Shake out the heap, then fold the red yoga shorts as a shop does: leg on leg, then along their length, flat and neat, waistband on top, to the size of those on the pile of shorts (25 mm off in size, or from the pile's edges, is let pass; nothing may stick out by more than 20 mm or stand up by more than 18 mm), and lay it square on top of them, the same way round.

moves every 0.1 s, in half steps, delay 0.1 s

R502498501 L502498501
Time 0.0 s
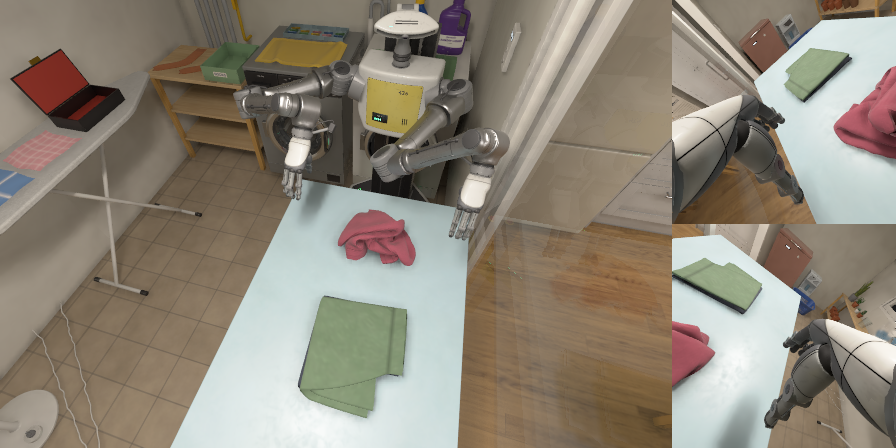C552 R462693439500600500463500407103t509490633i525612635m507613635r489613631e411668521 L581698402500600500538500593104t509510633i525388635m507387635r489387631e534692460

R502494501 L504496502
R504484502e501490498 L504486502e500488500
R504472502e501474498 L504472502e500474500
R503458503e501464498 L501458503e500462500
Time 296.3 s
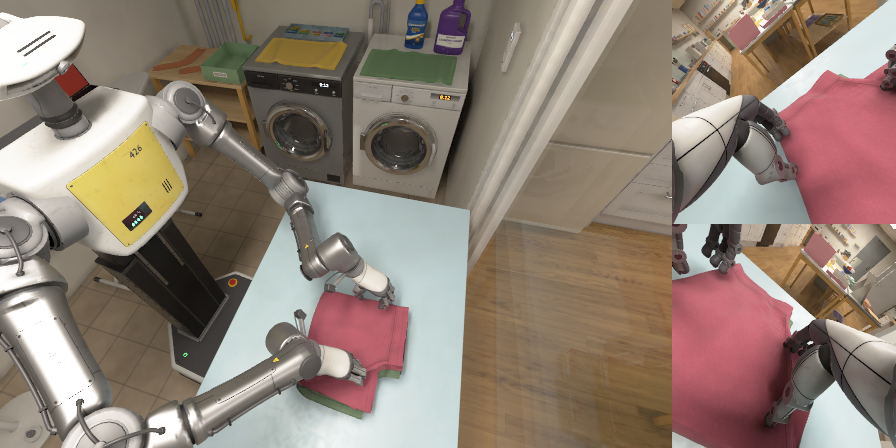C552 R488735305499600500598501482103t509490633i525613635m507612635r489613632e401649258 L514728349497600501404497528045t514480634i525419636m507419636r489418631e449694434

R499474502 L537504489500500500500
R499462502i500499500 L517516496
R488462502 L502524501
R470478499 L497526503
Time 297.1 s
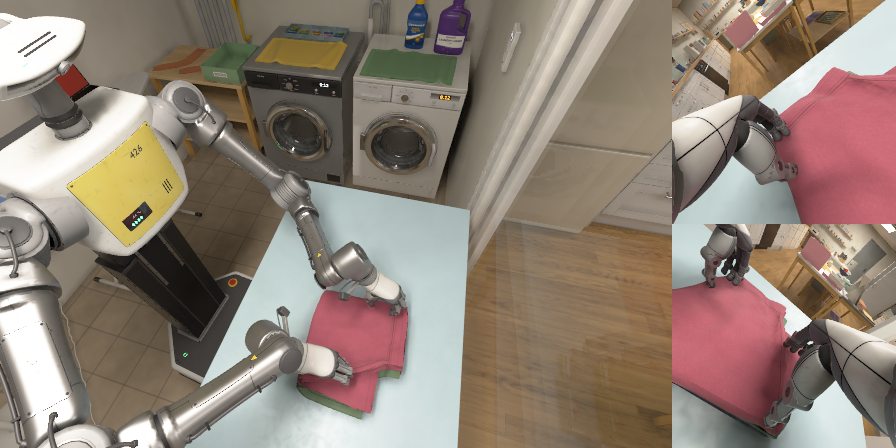C552 R477728304500600500598500482103t509490633i525613635m507612635r489613632e395644252 L521735347497600501404497528045t514480634i525419636m507419635r489418631e451691429

R456506497
R478516500 Li499500499
R495524502 L499498502
R499524502 L499488502
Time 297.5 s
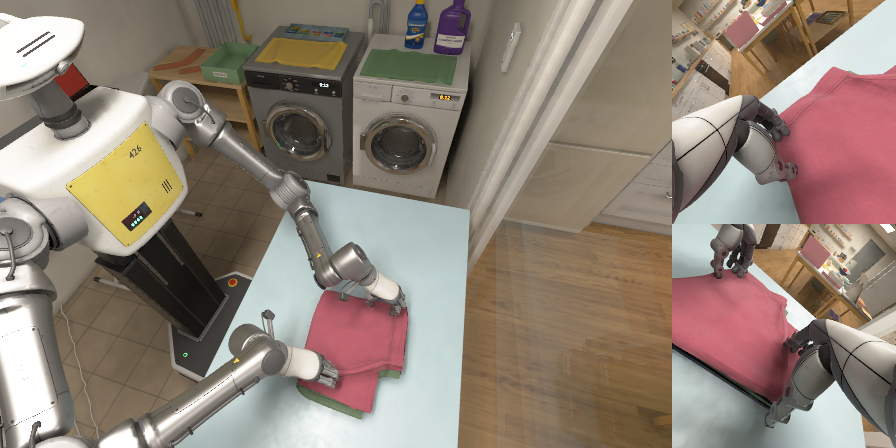C552 R470730303500600500598500482103t509490633i525613635m507612635r489613632e389645249 L521735347497600501404497528045t514480634i525419635m507419635r489418631e451692429

R499522502 L498474504m499500500
R498516504 L497460503
R498512504 L504460500
L521474496501500503500
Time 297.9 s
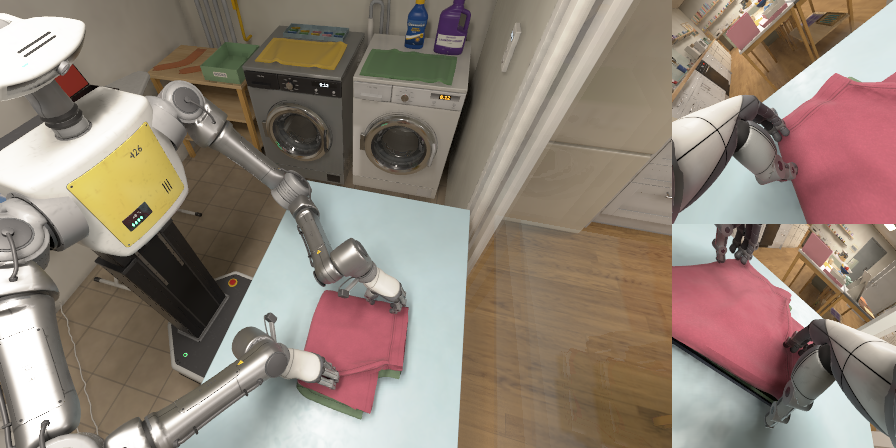C552 R470735303500600500598500482103t509490633i525613635m506612635r489613632e389648250 L521730347497600501404497528045t514480634i524419635m506419635r489418631e452691430

L536490491500500504500m501500500
L539498490500500504500
R497496501m500501500 L531504493500500504500
R497486501 L516518498
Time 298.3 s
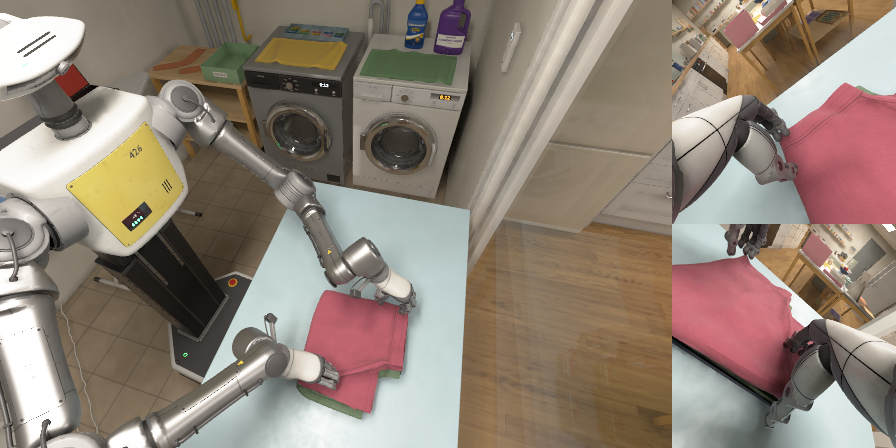C552 R470735303500600500598500482103t509490633i525613635m506612635r489613632e389648250 L528728345494600502404494528045t514480634i524419635m507419635r489418631e456686425

R499474502 L504528502e500498494
R498462504 L497528503e499502497
R488462504 L497522503
R469478502 L497518503
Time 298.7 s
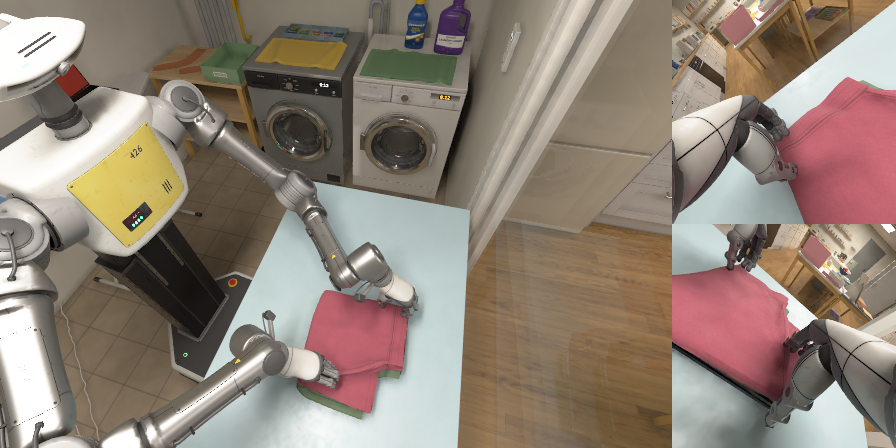C552 R470729303500600500598500482103t509490633i525613635m506613635r489613632e389646249 L529733345493600502404493528045t514480634i524419635m507419635r489418631e456686424

R448494500499500497500 L497512501
R433500500 L497506501
R430500501m500499500 Li501499501m500499500
R436500502500500500500
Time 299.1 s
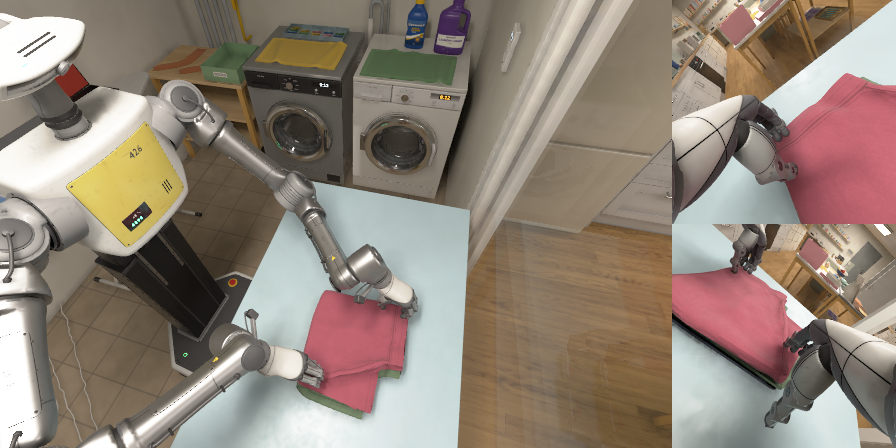C552 R459728303502600499598498482103t509490633i525613635m506613635r489613632e382644245 L529735345494600502404493528044t514480634i524419635m507419635r489418631e456686424

R454506502
R476516501
R493524501 Lm500499501
R499526502
